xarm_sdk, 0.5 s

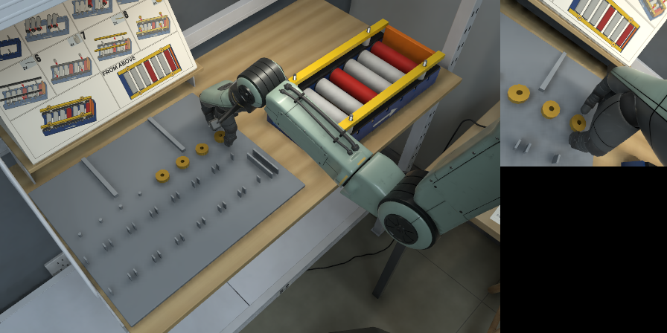R 533 362 33, -1 0 -100, 87 48 0, 23, tips 19 27 149, 20 85 150, 8 53 90, -14 48 80. Base. Camera -195 378 855, 60 -7 -80, -12 -99 -1
arm.set_servo_cartesian([533.2, 361.9, 33.1, -179.8, -0.3, 119.0])
arm.set_gripper_position(167)
arm.move_thumb(19.4, 27.2, 148.9)
arm.move_index(19.8, 84.9, 150.0)
arm.move_middle(7.5, 53.0, 89.8)
arm.move_ring(-13.6, 48.3, 79.8)
base.move(0.0, 0.0, 0.0)

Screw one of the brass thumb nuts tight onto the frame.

arm.set_servo_cartesian([533.3, 362.0, 28.0, -180.0, -0.3, 118.9])
arm.set_gripper_position(114)
arm.move_thumb(19.4, 33.6, 148.9)
arm.move_index(19.8, 81.1, 150.0)
arm.move_middle(7.4, 52.9, 89.8)
arm.move_ring(-13.6, 48.3, 79.9)
base.move(0.0, -0.1, 0.0)
